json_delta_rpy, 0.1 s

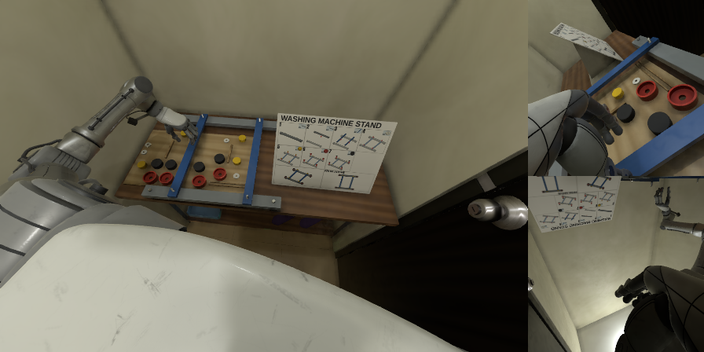R 80 -290 192, 44 -35 82, 52 85 9, 104, tips 9 -10 133, 25 112 135, 7 113 135, -11 113 131. L 498 551 117, 2 2 -100, -28 96 1, 44, tips 13 -19 135, 25 -83 136, 6 -77 133, -11 -79 131. Base. Camera 114 28 718, 49 20 -85, 38 -93 0

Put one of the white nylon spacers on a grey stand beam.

{"left": {"grip": 0.61, "thumb": {"thumb_x": -1.4, "thumb_y": 8.8, "thumb_z": -1.4}, "index": {"index_x": -2.1, "index_y": -8.2, "index_z": -1.3}, "middle": {"middle_x": 0.8, "middle_y": 6.2, "middle_z": -18.7}, "ring": {"ring_x": 0.3, "ring_y": 11.7, "ring_z": -20.8}}}
